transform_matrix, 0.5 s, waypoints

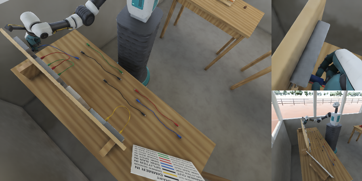R 645 -457 254, 43 21 -88, -25 -91 -34, 4, tips 17 33 106, 18 59 108, 7 45 62, -10 43 56, -22 42 50. Base. Camera 892 315 1009, -39 -8 -92, -44 89 11
matrix: 0.866 -0.246 0.435 0.645 -0.364 -0.907 0.213 -0.457 0.342 -0.342 -0.875 0.254; gripper: 0.004; thumb: 0.017 0.033 0.106; index: 0.018 0.059 0.108; middle: 0.007 0.045 0.062; ring: -0.010 0.043 0.056; little: -0.022 0.042 0.050
base: 0.000 0.000 0.000

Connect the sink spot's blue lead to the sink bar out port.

matrix: 0.867 -0.245 0.434 0.646 -0.364 -0.907 0.213 -0.457 0.341 -0.343 -0.875 0.253; gripper: 0.014; thumb: 0.017 0.026 0.107; index: 0.017 0.067 0.108; middle: 0.007 0.044 0.072; ring: -0.010 0.040 0.064; little: -0.021 0.039 0.059
